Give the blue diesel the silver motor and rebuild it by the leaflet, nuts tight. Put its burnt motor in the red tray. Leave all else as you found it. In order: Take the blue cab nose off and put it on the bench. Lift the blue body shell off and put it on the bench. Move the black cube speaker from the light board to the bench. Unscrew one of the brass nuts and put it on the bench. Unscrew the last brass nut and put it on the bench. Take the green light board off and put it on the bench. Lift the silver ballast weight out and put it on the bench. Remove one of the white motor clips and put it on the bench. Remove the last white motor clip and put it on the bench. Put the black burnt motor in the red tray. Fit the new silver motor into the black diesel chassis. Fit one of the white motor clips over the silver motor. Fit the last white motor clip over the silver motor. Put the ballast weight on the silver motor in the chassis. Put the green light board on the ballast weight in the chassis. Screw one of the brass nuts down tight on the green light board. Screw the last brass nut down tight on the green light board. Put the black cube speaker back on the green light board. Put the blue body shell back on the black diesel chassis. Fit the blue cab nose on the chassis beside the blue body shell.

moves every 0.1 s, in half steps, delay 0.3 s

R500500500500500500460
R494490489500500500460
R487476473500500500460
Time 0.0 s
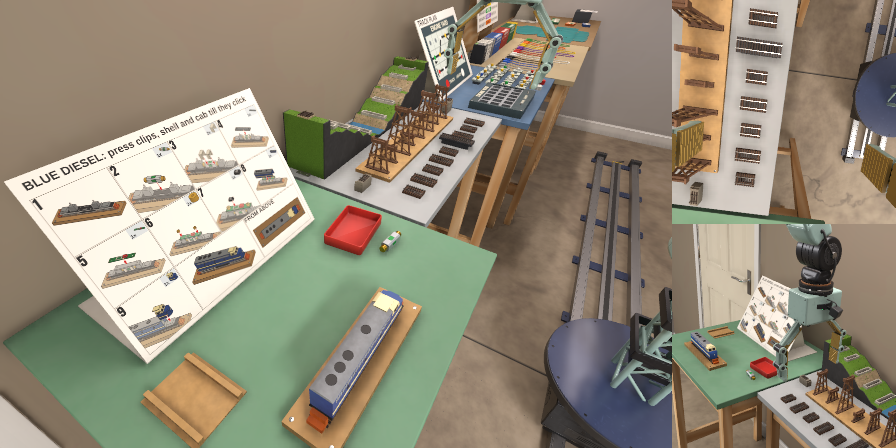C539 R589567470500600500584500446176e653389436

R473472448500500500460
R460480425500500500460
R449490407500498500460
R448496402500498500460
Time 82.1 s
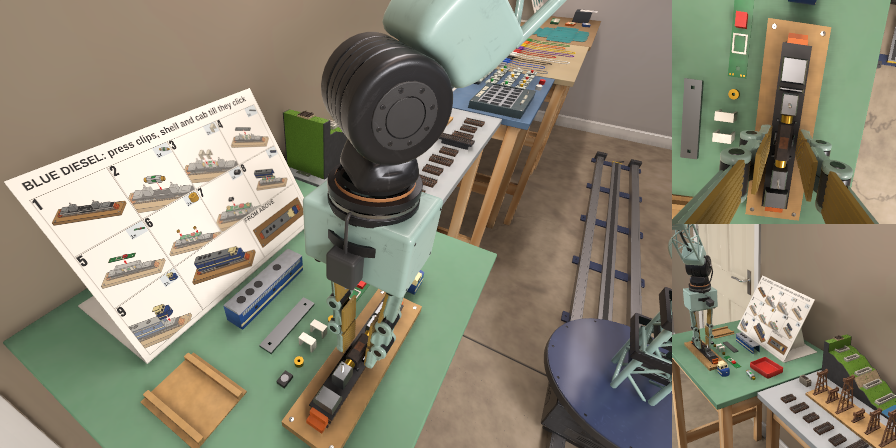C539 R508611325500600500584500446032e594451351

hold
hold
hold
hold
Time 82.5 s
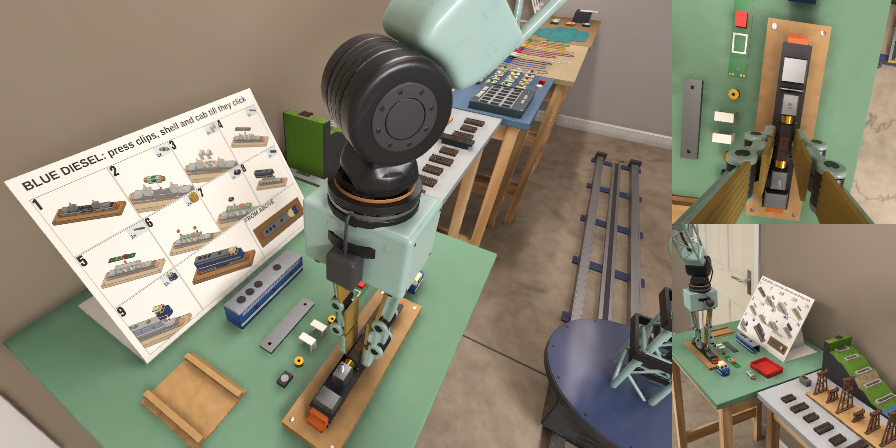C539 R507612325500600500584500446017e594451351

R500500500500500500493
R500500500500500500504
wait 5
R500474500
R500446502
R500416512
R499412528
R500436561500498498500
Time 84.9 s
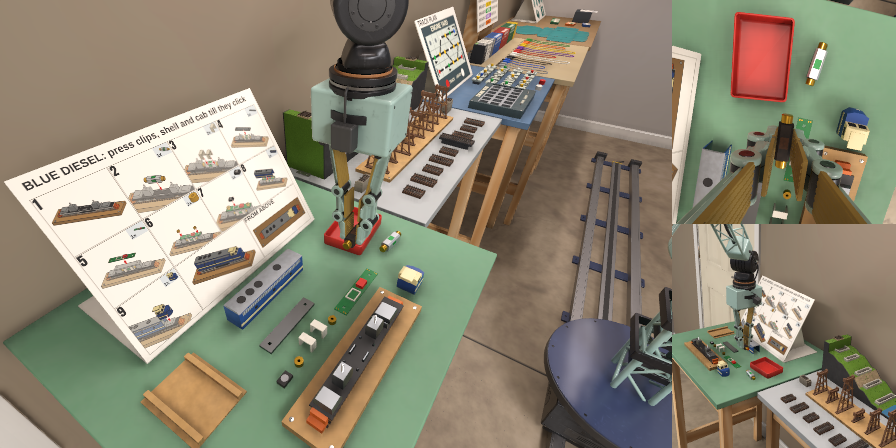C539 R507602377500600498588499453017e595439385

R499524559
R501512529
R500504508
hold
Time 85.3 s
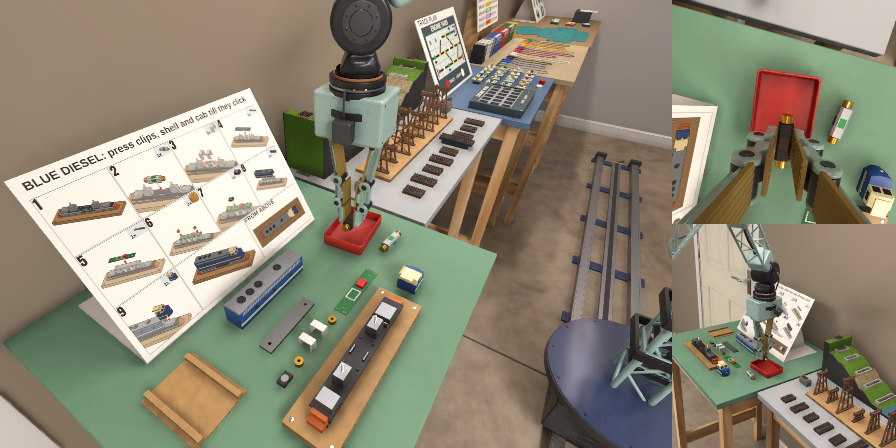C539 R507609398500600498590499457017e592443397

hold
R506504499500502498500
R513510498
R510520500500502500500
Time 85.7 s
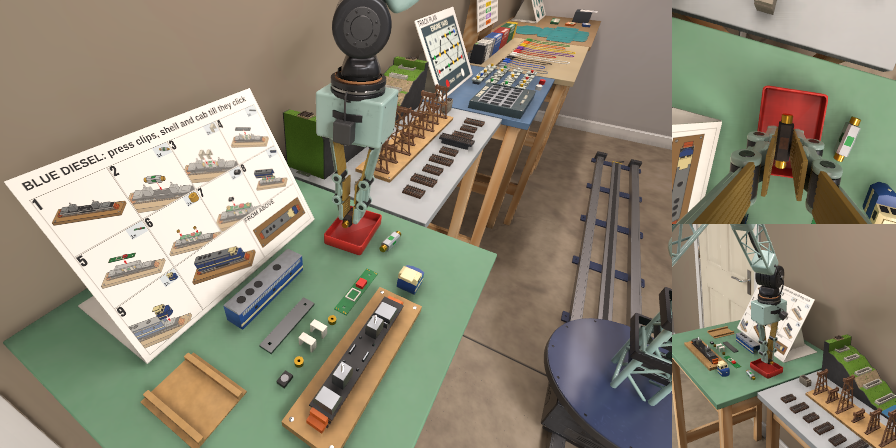C539 R507611402500600499590500457017e592444399

R504528501
R500528500
R498522500
R500512500
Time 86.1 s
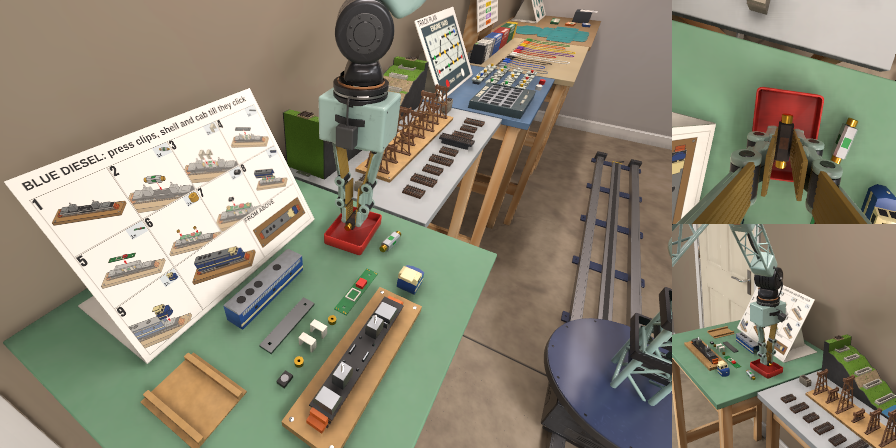C539 R509613401500600500590500456017e591445399

R500508500
R500506500
R500504500500500500515
hold
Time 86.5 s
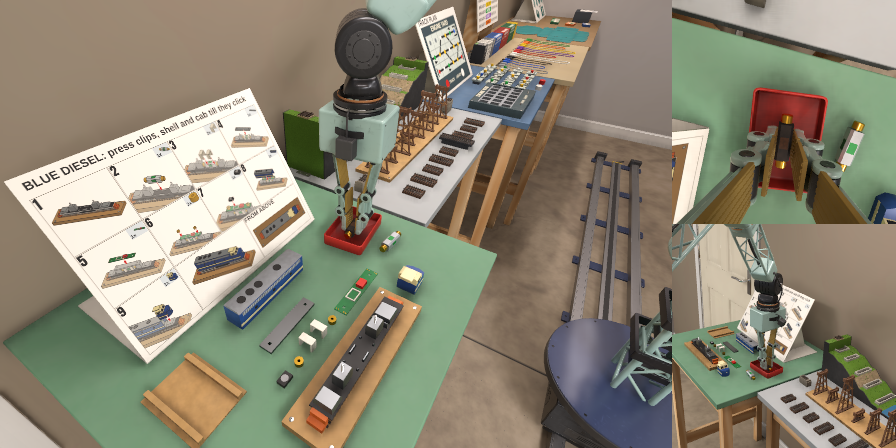C539 R509618401500600500590500456017e590448399

hold
hold
hold
hold
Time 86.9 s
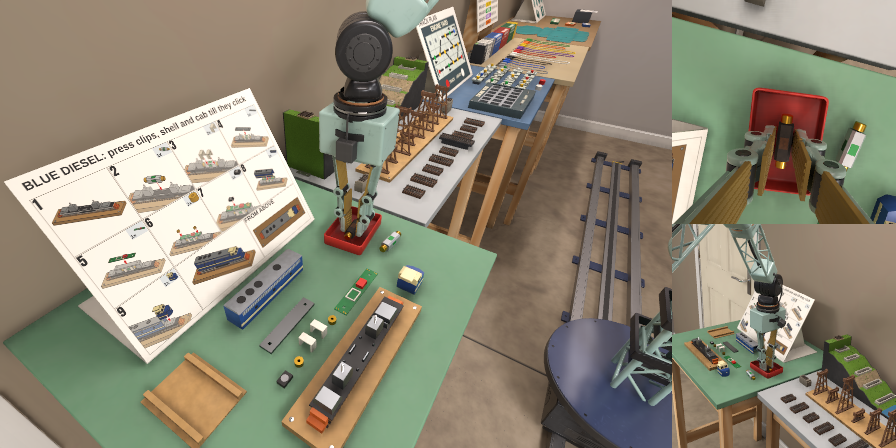C539 R509619401500600500590500456022e589448399

R504480499
R511458494500504500500
R532444484500510500500
R554450474500518500500
R572476467500522498500
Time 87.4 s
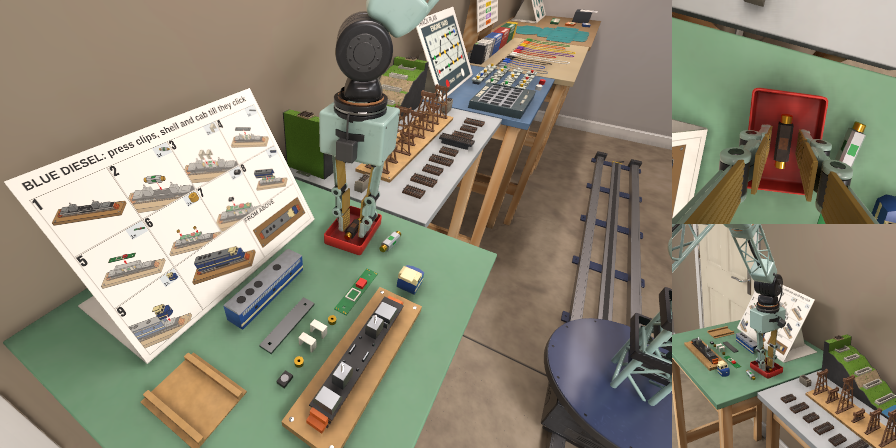C539 R509618401500600500590500456032e590447399

R574502466500524498500
R554528472501518496500
R532534484499510496500
R511524496
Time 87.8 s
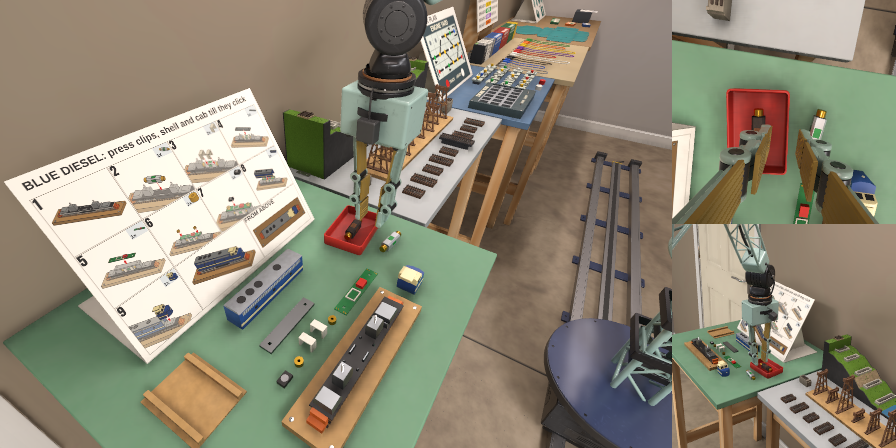C539 R517608397499600500585501447032e597434396

hold
R500498500
R500500500500500500500
hold
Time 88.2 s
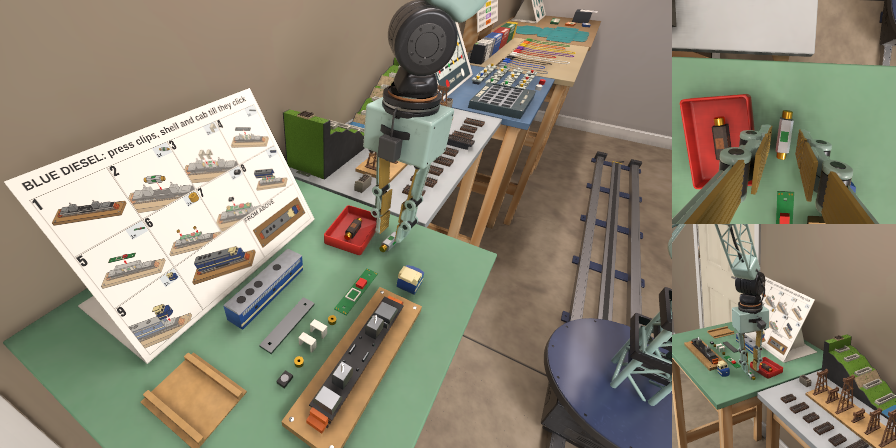C539 R527614393500600500578500438032e598434393

hold
R500520500
R502538500
R502534500
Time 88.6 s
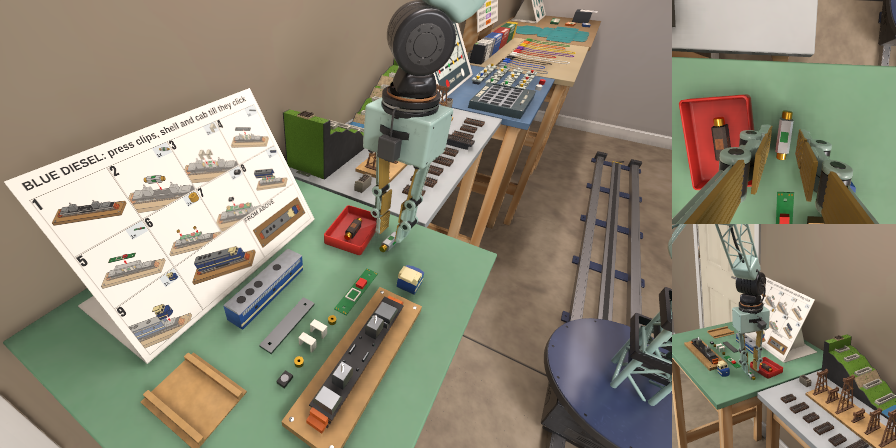C539 R528614393500600500578500438032e598434393

R500514500
hold
hold
hold
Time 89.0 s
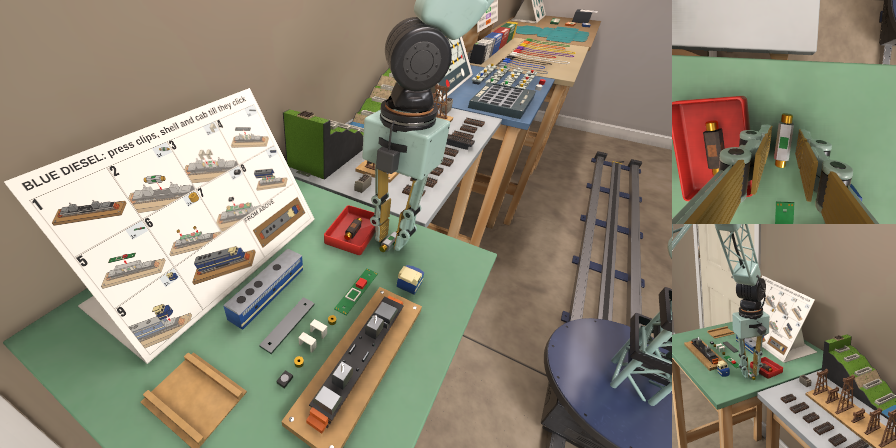C539 R528620393501600500578500438032e595438393

R500498500500500500480
R500500500
hold
hold
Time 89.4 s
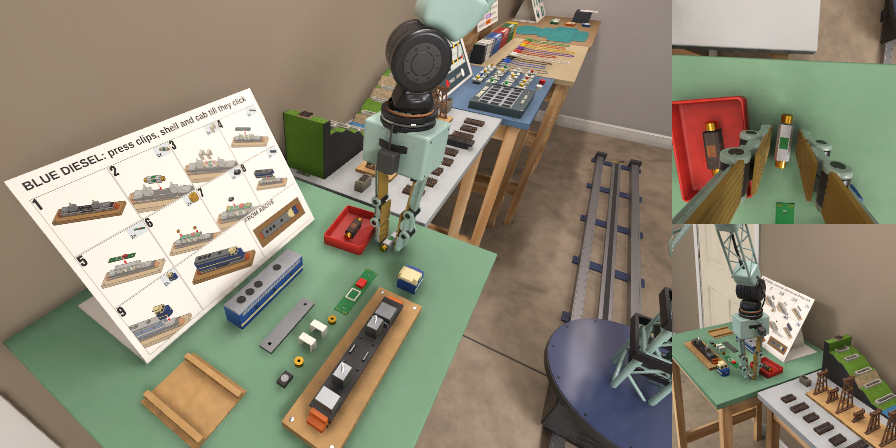C539 R528620393500600500578500438032e595438393

hold
hold
R500500500500500500493
R500500500500500500504
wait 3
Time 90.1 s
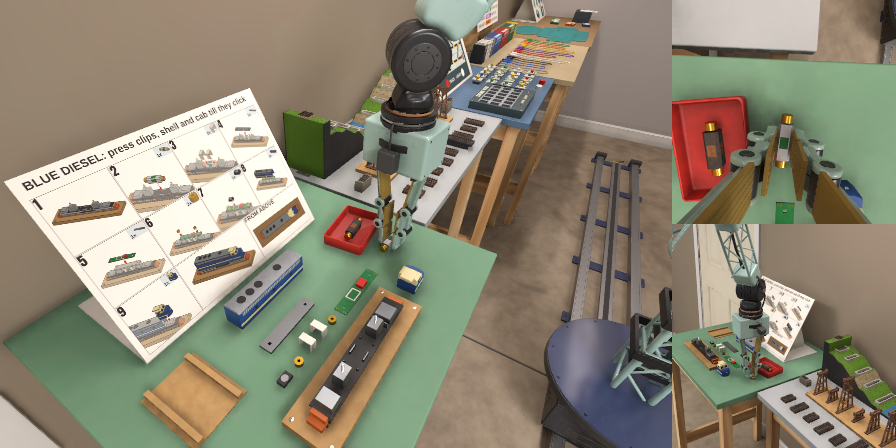C539 R528620393500600500578500438017e595438393

hold
R498478489
R492456476
R485442450500498500500
R478444426
R474452411500496498500
R472456405
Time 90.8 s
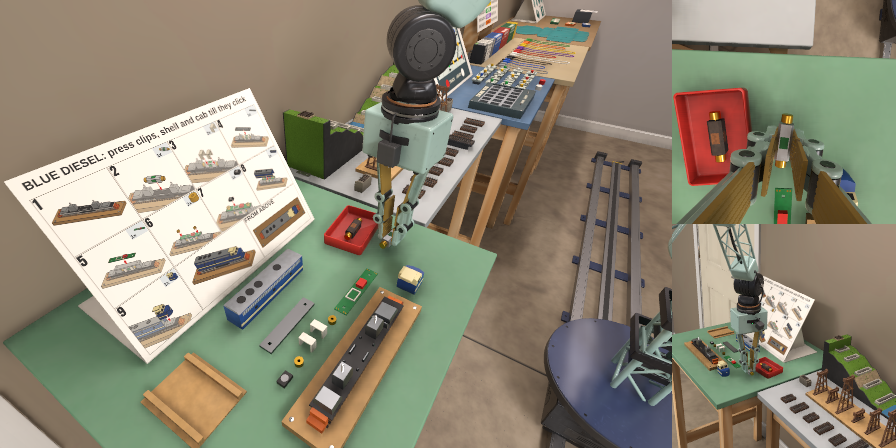C539 R527613389499600500578500438017e597435392

R470466402500496500500
R470472401498494500500
R470476401
R469482400498496502500
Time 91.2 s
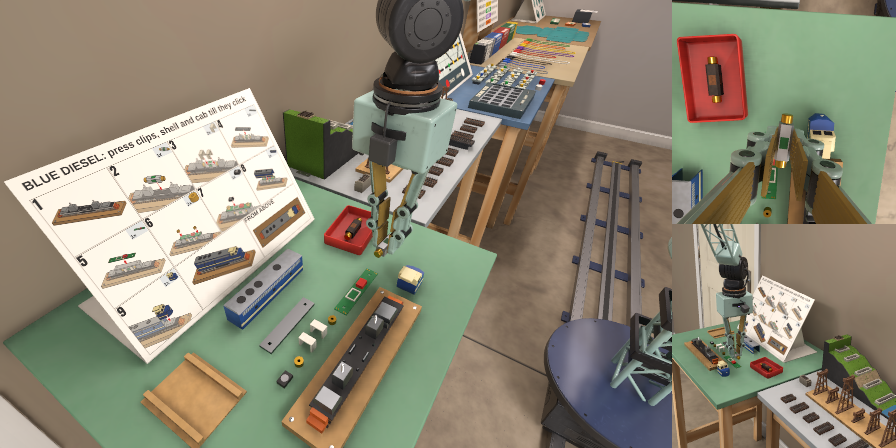C539 R522604373500600500580500440017e600432380

R469488398498496502500
R469496396498496502500
R471506399498496502500
R473516407497496504500
